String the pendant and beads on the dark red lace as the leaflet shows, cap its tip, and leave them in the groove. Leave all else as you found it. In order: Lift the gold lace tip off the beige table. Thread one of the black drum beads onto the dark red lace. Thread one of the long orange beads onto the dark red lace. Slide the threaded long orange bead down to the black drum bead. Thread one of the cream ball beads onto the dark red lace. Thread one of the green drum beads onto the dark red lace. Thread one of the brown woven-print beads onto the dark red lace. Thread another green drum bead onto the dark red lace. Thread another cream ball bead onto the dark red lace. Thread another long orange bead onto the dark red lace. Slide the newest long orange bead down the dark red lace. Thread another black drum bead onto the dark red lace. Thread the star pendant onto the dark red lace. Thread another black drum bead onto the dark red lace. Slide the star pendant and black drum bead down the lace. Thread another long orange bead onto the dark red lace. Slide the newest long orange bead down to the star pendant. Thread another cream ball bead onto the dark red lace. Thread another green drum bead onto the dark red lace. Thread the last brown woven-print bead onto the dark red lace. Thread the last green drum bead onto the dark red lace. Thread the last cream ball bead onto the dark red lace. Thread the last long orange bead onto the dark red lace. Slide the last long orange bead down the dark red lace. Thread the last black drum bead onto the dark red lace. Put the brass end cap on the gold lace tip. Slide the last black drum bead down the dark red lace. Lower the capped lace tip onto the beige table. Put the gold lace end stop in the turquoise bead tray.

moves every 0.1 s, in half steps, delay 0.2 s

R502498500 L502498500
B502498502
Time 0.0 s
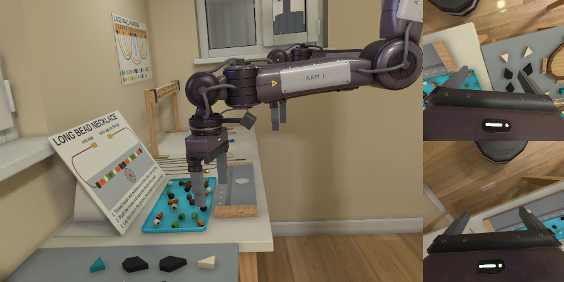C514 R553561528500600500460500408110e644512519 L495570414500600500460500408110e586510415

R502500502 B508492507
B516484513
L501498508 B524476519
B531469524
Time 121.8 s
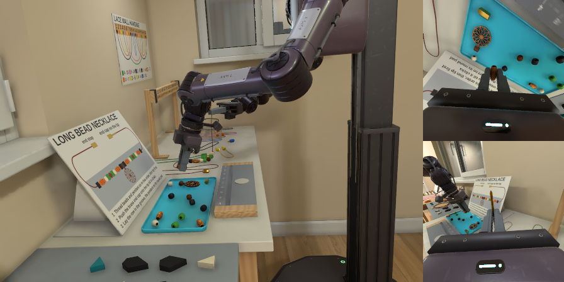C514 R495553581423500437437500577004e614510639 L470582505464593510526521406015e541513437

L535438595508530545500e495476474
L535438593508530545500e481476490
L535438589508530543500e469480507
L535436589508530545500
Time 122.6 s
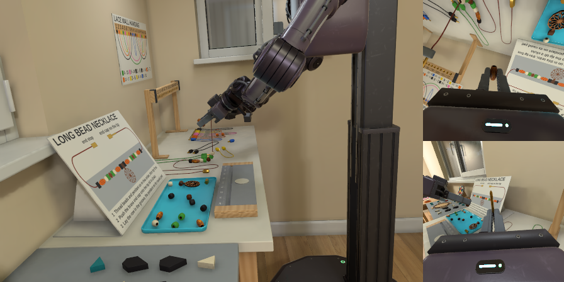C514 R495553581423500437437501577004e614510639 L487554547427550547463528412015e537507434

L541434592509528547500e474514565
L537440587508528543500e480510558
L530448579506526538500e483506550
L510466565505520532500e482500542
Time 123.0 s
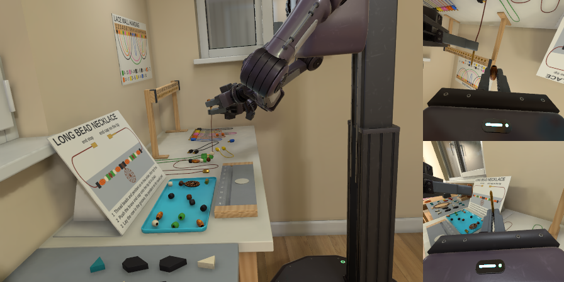C514 R495553581423500437437501577004e614510639 L496540568427520565437515424015e531511448

L491484553504516524500e481494536
L485496536504512516500
L488498519503508510500
L495498507
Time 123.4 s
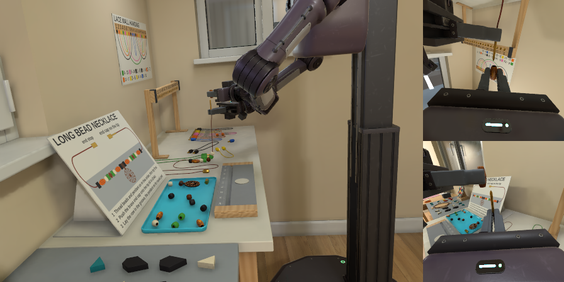C514 R495553581423500437437501577004e614510639 L496534582434503575425502434015e527512458

L500498500
hold
hold
hold
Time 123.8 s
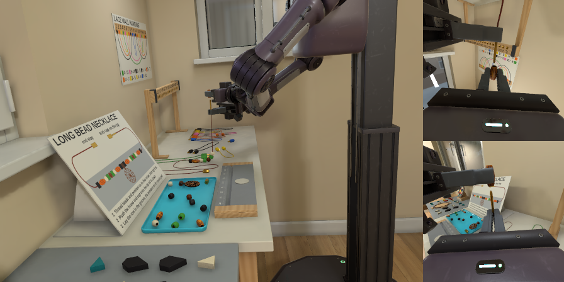C514 R495553581423500437437501577004e614510639 L495534584436500577423501436015e526511460

hold
hold
L502500496
hold
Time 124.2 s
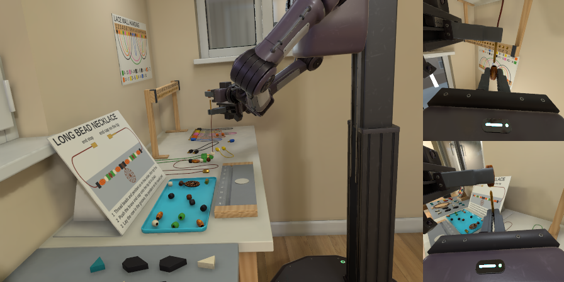C514 R495553581423500437437501577004e614510639 L495534584436500577423501436015e526511460

hold
hold
hold
hold
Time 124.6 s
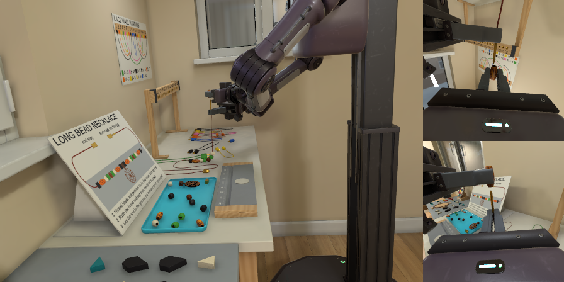C514 R495553581423500437437501577004e614510639 L495534584436500577423501436015e526511460

hold
hold
L504504498
L506510499
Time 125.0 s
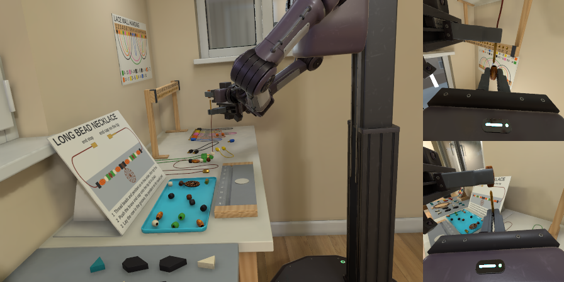C514 R495553581423500437437501577004e614510639 L495534584436500577423501436015e526511460

L506514499
L502514498
L502514498
L502512498
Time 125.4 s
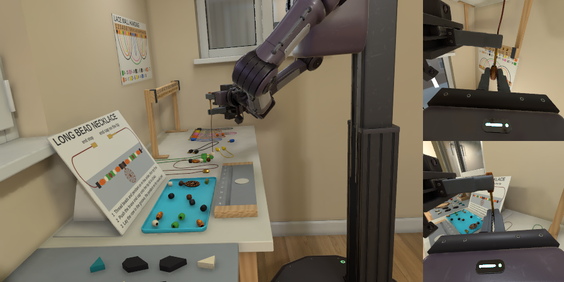C514 R495553581423500437437501577004e614510639 L495537584436500577423501436015e527512460

hold
hold
hold
L502500498500500502510
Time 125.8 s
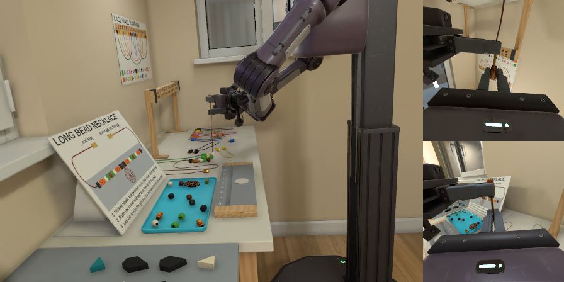C514 R495553581423500437437501577004e614510639 L495539584436500577423501436015e528513461

L502500498500500502506
hold
hold
hold
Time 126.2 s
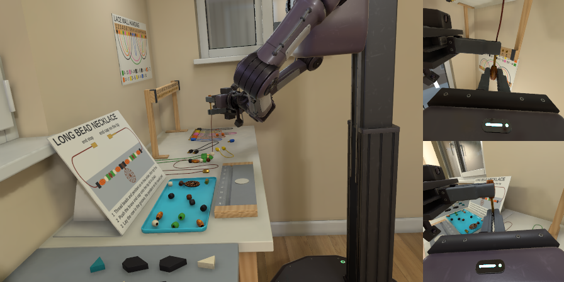C514 R495553581423500437437501577004e614510639 L495539584436500577423500436018e528514461

hold
L502498498498500500479
hold
hold
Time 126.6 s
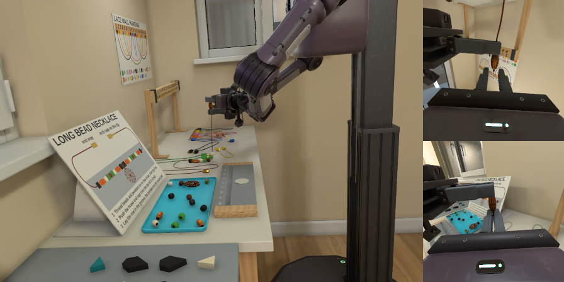C514 R495553581423500437437501577004e614510639 L495539584436500577423500436014e528514461

hold
hold
hold
R502498498500500500510
